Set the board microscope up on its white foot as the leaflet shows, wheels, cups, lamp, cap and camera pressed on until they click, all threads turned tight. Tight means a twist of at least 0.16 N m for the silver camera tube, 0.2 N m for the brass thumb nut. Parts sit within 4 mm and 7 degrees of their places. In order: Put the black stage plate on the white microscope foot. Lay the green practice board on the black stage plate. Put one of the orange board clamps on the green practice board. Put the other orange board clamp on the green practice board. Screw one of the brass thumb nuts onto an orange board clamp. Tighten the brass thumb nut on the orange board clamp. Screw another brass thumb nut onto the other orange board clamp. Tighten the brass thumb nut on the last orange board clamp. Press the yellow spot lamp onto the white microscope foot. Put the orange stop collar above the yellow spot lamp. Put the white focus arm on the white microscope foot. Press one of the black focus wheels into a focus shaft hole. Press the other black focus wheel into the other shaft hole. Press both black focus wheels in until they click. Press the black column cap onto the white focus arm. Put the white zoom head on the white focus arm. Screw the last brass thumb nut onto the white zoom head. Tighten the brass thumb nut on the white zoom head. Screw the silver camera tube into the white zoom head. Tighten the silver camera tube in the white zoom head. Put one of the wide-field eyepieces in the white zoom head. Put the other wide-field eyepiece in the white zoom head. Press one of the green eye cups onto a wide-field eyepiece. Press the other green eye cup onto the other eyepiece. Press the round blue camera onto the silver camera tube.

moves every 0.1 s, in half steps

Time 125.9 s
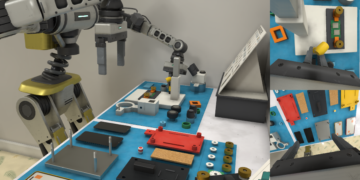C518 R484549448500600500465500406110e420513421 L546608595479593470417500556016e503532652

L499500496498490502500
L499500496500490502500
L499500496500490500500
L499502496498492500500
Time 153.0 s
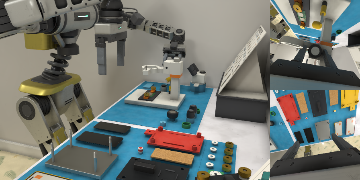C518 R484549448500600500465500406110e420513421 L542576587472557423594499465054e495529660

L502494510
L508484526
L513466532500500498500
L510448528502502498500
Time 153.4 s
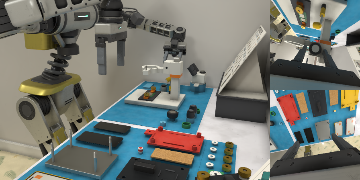C518 R484549448500600500465500406110e420513421 L544573591472557423594499465054e494527661

L503434507511508496500
L493428481519514493500
L481442453530524486500
L472466431542532478500e550498461
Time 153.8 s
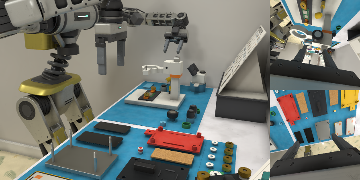C518 R484549448500600500465500406110e420513421 L543560590470565431591499459054e497525659

L468492416551540467500e567500441
L469512408555544460500e579502421
L470526404554548453500e584500399
L474532401550548447500
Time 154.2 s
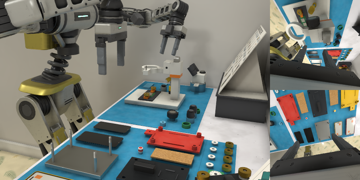C518 R484549448500600500465500406110e420513421 L536560569477594475571499429054e513525643

L476532401545548442500
L479532400540548437500e557486365
L481538398534548434500e545472365
L483546398529548431500e531464363
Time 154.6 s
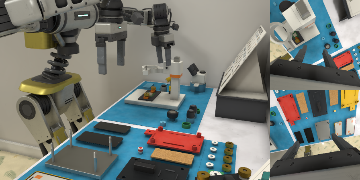C518 R484549448500600500465500406110e420513421 L531568548519598507541499409054e526522615

L488562407523548431500e514484367
L492574418517548428500e500510377
L496590435508546432500e489540399
L498600447503540442500e482556418
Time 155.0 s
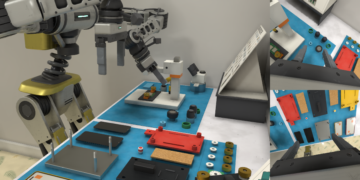C518 R484549448500600500465500406110e420513421 L530583530567574504506500400054e526523588

L504606462500530458500
L510606475498518475500
L516588486498508490500
L523560493
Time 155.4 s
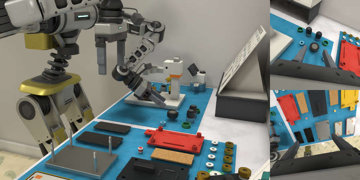C518 R484549448500600500465500406110e420513421 L531603524582557492491500400054e522536579

L520532499500500500500
hold
hold
L502500500
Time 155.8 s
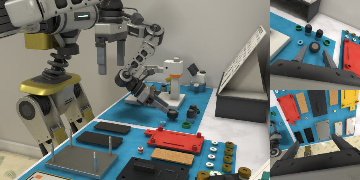C518 R484549448500600500465500406110e420513421 L534607524582557492491500400054e522538580

hold
L504502501
L510508500
L518514499
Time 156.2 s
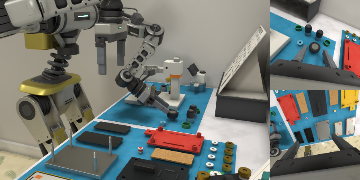C518 R484549448500600500465500406110e420513421 L535608523582557492491500400054e522539580

L523518497502500500500
L525518498
L521516497
L516512500
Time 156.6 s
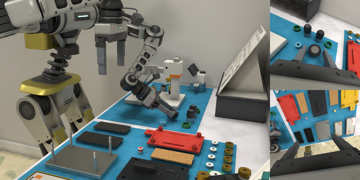C518 R484549448500600500465500406110e420513421 L540612523582557493491501400054e521540580

L510508500
L506504499500500500482
L502500498
L500498500
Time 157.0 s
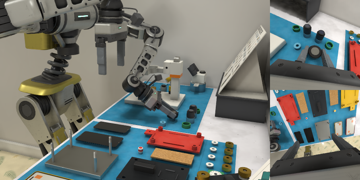C518 R484549448500600500465500406110e420513421 L542613523582557493491501400042e521540581

hold
hold
hold
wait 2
L500478500
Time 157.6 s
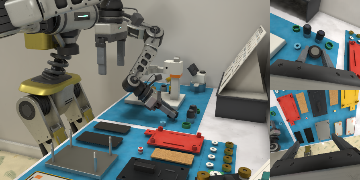C518 R484549448500600500465500406110e420513421 L541612523582557493491501400042e521540581

L500454502500502502500e513466510
L497430506501510508500e522442528
L496416514504520517500e528422555
L492414523509538532500e528398593
